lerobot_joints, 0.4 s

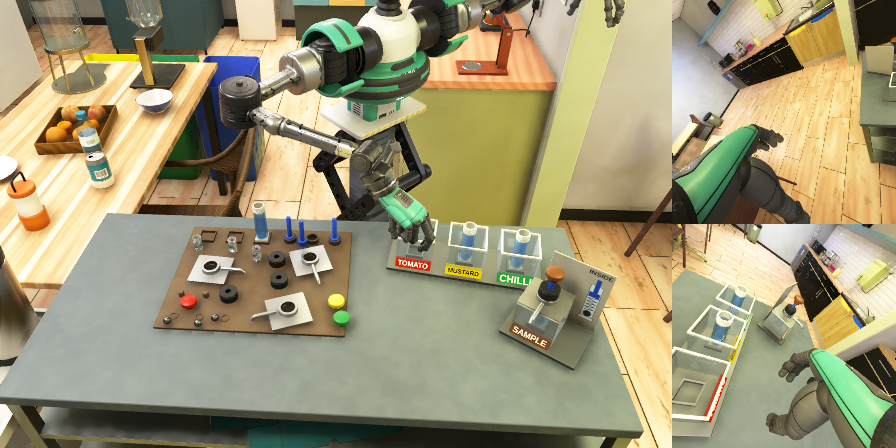R joints 96 88 -101 112 82 -46 9, 467 -357 164, 0 1 -100, 95 30 0, 53, tips 15 13 124, 24 80 125, 7 81 125, -10 40 66, -22 39 59. L joints 109 86 -60 109 92 -99 23, 380 399 465, 0 0 -100, -100 0 0, 96, tips 15 12 123, 21 -106 124, 4 -106 125, -13 -107 122, -28 -104 102. Torso joints 340. Base. Camera 1083 -1080 985, -59 49 -64, 65 76 -1
{"right_j1.pos": 96.0, "right_j2.pos": 87.6, "right_j3.pos": -101.1, "right_j4.pos": 111.8, "right_j5.pos": 82.3, "right_j6.pos": -46.0, "right_j7.pos": 9.0, "right_grip.pos": 55, "right_thumb_x.pos": 14.8, "right_thumb_y.pos": 12.6, "right_thumb_z.pos": 124.4, "right_index_x.pos": 24.0, "right_index_y.pos": 80.4, "right_index_z.pos": 125.3, "right_middle_x.pos": 6.6, "right_middle_y.pos": 80.8, "right_middle_z.pos": 125.3, "right_ring_x.pos": -9.7, "right_ring_y.pos": 40.3, "right_ring_z.pos": 66.1, "right_little_x.pos": -21.5, "right_little_y.pos": 38.7, "right_little_z.pos": 59.5, "left_j1.pos": 108.7, "left_j2.pos": 86.1, "left_j3.pos": -60.0, "left_j4.pos": 108.7, "left_j5.pos": 91.8, "left_j6.pos": -99.4, "left_j7.pos": 22.5, "left_grip.pos": 100, "left_thumb_x.pos": 15.1, "left_thumb_y.pos": 12.0, "left_thumb_z.pos": 123.1, "left_index_x.pos": 21.1, "left_index_y.pos": -105.7, "left_index_z.pos": 124.2, "left_middle_x.pos": 4.0, "left_middle_y.pos": -106.2, "left_middle_z.pos": 125.3, "left_ring_x.pos": -12.5, "left_ring_y.pos": -106.9, "left_ring_z.pos": 121.6, "left_little_x.pos": -28.1, "left_little_y.pos": -104.4, "left_little_z.pos": 102.2, "t1.pos": 339.8, "forward.pos": 0.0, "left.pos": 0.0, "turn_left.pos": 0.0}

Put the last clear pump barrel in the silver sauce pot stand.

{"right_j1.pos": 101.9, "right_j2.pos": 104.5, "right_j3.pos": -105.3, "right_j4.pos": 109.8, "right_j5.pos": 109.4, "right_j6.pos": -54.7, "right_j7.pos": -40.3, "right_grip.pos": 55, "right_thumb_x.pos": 14.9, "right_thumb_y.pos": 12.1, "right_thumb_z.pos": 124.4, "right_index_x.pos": 23.9, "right_index_y.pos": 80.6, "right_index_z.pos": 125.3, "right_middle_x.pos": 6.6, "right_middle_y.pos": 80.9, "right_middle_z.pos": 125.3, "right_ring_x.pos": -9.9, "right_ring_y.pos": 39.7, "right_ring_z.pos": 65.5, "right_little_x.pos": -21.3, "right_little_y.pos": 38.5, "right_little_z.pos": 59.3, "left_j1.pos": 109.0, "left_j2.pos": 85.8, "left_j3.pos": -59.8, "left_j4.pos": 108.5, "left_j5.pos": 91.8, "left_j6.pos": -99.9, "left_j7.pos": 22.5, "left_grip.pos": 100, "left_thumb_x.pos": 15.1, "left_thumb_y.pos": 12.0, "left_thumb_z.pos": 123.1, "left_index_x.pos": 21.1, "left_index_y.pos": -105.7, "left_index_z.pos": 124.2, "left_middle_x.pos": 4.0, "left_middle_y.pos": -106.2, "left_middle_z.pos": 125.3, "left_ring_x.pos": -12.5, "left_ring_y.pos": -106.9, "left_ring_z.pos": 121.6, "left_little_x.pos": -28.1, "left_little_y.pos": -104.4, "left_little_z.pos": 102.2, "t1.pos": 337.5, "forward.pos": 0.1, "left.pos": 0.0, "turn_left.pos": 0.0}
